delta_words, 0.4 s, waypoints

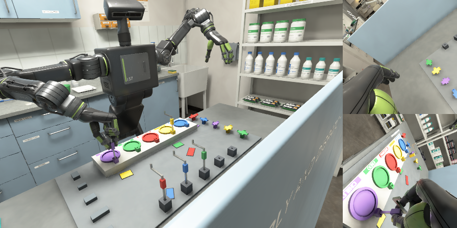R -215 315 522, 28 91 -29, 76 -2 65, 1, tips 15 36 124, 16 57 125, 7 45 63, -10 43 56, -22 42 51. L 210 123 919, 0 100 0, -67 0 75, 96, tips 15 12 123, 21 -106 124, 4 -106 125, -13 -107 122, -28 -104 102. Base. Camera 423, -2 39 92, 100 6 0

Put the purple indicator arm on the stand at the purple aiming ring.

R down 9 near 1 close 1t501513496i502487495m500499501r500500500l501499501 L right 0 tipaway 0
